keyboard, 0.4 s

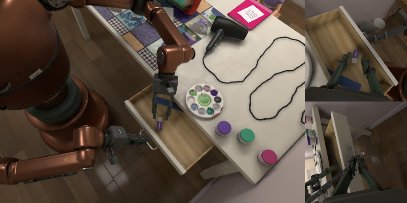R -29 833 202, 72 68 13, -56 69 -46, 7. L 45 789 308, -7 86 -51, -99 0 14, 40. Camera 864, 1 91 42, 100 -1 0

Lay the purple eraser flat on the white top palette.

R> x7 L> a2 f30 s9 q1
